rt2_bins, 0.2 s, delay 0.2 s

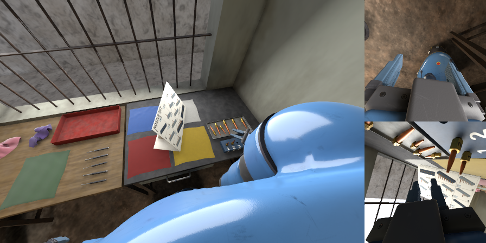R 328 -512 962, 83 31 -46, -52 73 -45, 25. L 180 550 883, 0 0 -100, 71 -71 0, 94. Base. Head -25 54. Camera 96 -30 1661, 53 -24 -81, -41 -91 0

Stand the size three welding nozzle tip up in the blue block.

0 134 128 126 108 133 147 187 128 128 128 128 128 128 0 128 128 128 128 128
